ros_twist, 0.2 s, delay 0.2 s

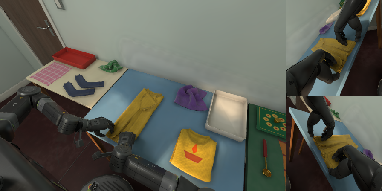R 349 -67 29, 10 5 -99, 84 53 11, 31, tips 15 24 124, 21 70 126, 4 70 126, -13 71 122, -28 72 110. L 349 63 29, 9 -6 -99, -84 53 -11, 31, tips 15 -24 125, 21 -70 126, 4 -70 125, -12 -70 122, -27 -72 110. Base. Camera 170 -321 725, 55 37 -74, 51 -86 -5

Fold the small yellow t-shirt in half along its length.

right_twist: {linear: {x: 0.000, y: 0.004, z: -0.014}, angular: {x: 0.00, y: 0.00, z: 0.00}}
right_gripper: {position: 0.031}
right_thumb: {thumb_x: 0.000, thumb_y: 0.000, thumb_z: 0.000}
right_index: {index_x: 0.000, index_y: 0.000, index_z: 0.000}
right_middle: {middle_x: 0.000, middle_y: 0.000, middle_z: 0.000}
right_ring: {ring_x: 0.000, ring_y: 0.000, ring_z: 0.000}
right_little: {little_x: 0.000, little_y: 0.000, little_z: 0.000}
left_twist: {linear: {x: 0.001, y: 0.000, z: -0.011}, angular: {x: 0.00, y: 0.00, z: 0.00}}
left_gripper: {position: 0.031}
left_thumb: {thumb_x: 0.000, thumb_y: 0.000, thumb_z: 0.000}
left_index: {index_x: 0.000, index_y: 0.000, index_z: 0.000}
left_middle: {middle_x: 0.000, middle_y: 0.000, middle_z: 0.000}
left_ring: {ring_x: 0.000, ring_y: 0.000, ring_z: 0.000}
left_little: {little_x: 0.000, little_y: 0.000, little_z: 0.000}
cmd_vel: {linear: {x: 0.000, y: 0.000}, angular: {z: 0.00}}
